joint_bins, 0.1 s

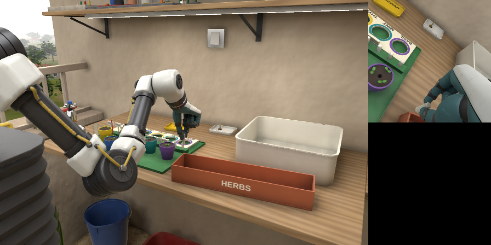R joints 15 33 114 27 -89 19, 485 -369 128, 0 1 -100, 99 -12 0, 0, tips 15 38 124, 16 58 125, 7 45 63, -10 42 56, -22 42 51. Torso joints 402. Base. Camera -349 -776 479, 85 41 -31, 43 -90 -1

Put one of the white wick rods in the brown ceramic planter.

118 134 132 123 131 145 0 128 128 128 128 128 128 128 128 128 128 128 128 128 128 128 128 128 128 128
